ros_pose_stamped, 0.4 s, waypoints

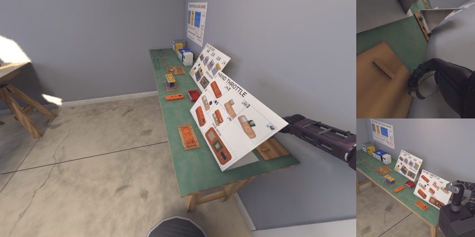R 621 -386 24, 11 -32 -94, 95 32 0, 23, tips 13 21 104, 20 56 105, 5 57 105, -8 33 50, -18 33 46. Base. Camera 132 11 528, 70 12 -70, 17 -99 0
pose: {position: {x: 0.6208, y: -0.3862, z: 0.0237}, orientation: {x: 0.573, y: 0.801, z: -0.100, w: 0.140}}
gripper: {position: 0.0232}
thumb: {thumb_x: 0.0127, thumb_y: 0.0209, thumb_z: 0.1043}
index: {index_x: 0.0203, index_y: 0.0562, index_z: 0.1054}
middle: {middle_x: 0.0052, middle_y: 0.0573, middle_z: 0.1050}
ring: {ring_x: -0.0084, ring_y: 0.0334, ring_z: 0.0505}
little: {little_x: -0.0176, little_y: 0.0329, little_z: 0.0456}
base: {forward: 0.0000, left: 0.0000, turn_left: 0.000}

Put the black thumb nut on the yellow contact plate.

pose: {position: {x: 0.6189, y: -0.3690, z: 0.0660}, orientation: {x: 0.565, y: 0.807, z: -0.094, w: 0.142}}
gripper: {position: 0.0092}
thumb: {thumb_x: 0.0138, thumb_y: 0.0312, thumb_z: 0.1020}
index: {index_x: 0.0191, index_y: 0.0517, index_z: 0.1045}
middle: {middle_x: 0.0050, middle_y: 0.0524, middle_z: 0.1041}
ring: {ring_x: -0.0084, ring_y: 0.0345, ring_z: 0.0488}
little: {little_x: -0.0177, little_y: 0.0343, little_z: 0.0436}
base: {forward: 0.0000, left: -0.0001, turn_left: 0.000}
